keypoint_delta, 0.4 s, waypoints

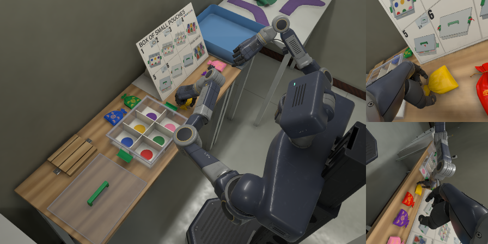R 320 890 1031, -39 87 31, -62 0 -78, 25, tips 15 19 124, 15 74 125, 6 44 74, -10 40 66, -22 39 60. L 98 1062 919, 1 100 0, 97 -1 -25, 32, tips 15 -14 124, 15 -79 126, 6 -43 74, -10 -40 66, -21 -39 60. Base. Camera 1086, 7 79 60, 100 -9 0

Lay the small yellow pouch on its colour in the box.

R500500500497500497503500504t500500500i500500500m500500500l500500500 L500508500496501501504501499t500500500i500499500m500500499r500500500l501500499 B500500500
